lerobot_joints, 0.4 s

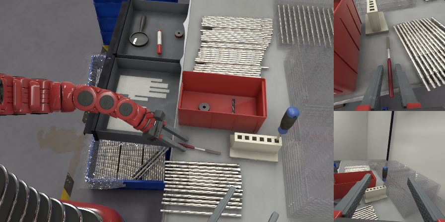R joints -30 3 28 18 -40 16 -90, 631 49 1006, 46 88 -7, 89 -46 3, 80. L joints 17 -5 16 21 -98 10 -62, 483 310 716, 79 -10 -60, -13 -99 0, 26. Torso joints 752. Camera 492 -147 1642, -7 52 -85, 99 12 0
{"right_j1.pos": -30.3, "right_j2.pos": 3.0, "right_j3.pos": 27.7, "right_j4.pos": 18.0, "right_j5.pos": -39.8, "right_j6.pos": 15.6, "right_j7.pos": -90.0, "right_grip.pos": 100, "left_j1.pos": 17.3, "left_j2.pos": -5.1, "left_j3.pos": 16.3, "left_j4.pos": 21.2, "left_j5.pos": -97.5, "left_j6.pos": 9.9, "left_j7.pos": -62.3, "left_grip.pos": 32, "t1.pos": 751.9}

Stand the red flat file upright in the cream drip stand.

{"right_j1.pos": -30.3, "right_j2.pos": 3.0, "right_j3.pos": 27.7, "right_j4.pos": 18.0, "right_j5.pos": -39.8, "right_j6.pos": 15.6, "right_j7.pos": -90.1, "right_grip.pos": 100, "left_j1.pos": 16.8, "left_j2.pos": -5.1, "left_j3.pos": 16.3, "left_j4.pos": 21.2, "left_j5.pos": -98.2, "left_j6.pos": 9.6, "left_j7.pos": -61.9, "left_grip.pos": 0, "t1.pos": 751.9}
